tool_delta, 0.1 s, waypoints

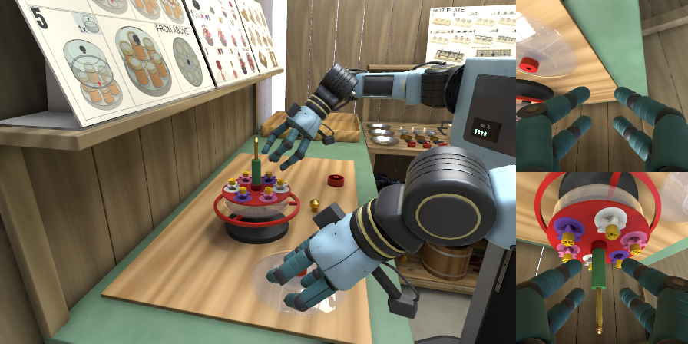R 39 235 706, -65 74 -17, 25 -1 -97, 40, tips 18 -28 131, 19 28 131, -19 28 131, -19 -28 131. L 44 281 339, -54 74 40, -60 0 -80, 24, tips 18 20 131, 19 -20 131, -19 -20 131, -19 21 131. Base. Camera 427, 0 36 93, 100 1 0

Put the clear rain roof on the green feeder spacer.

R525576499484500483500t500500500i500501500m500501500r500500500 L500500500500500500499t500500500i500500500m500500500r500500500 B500500500
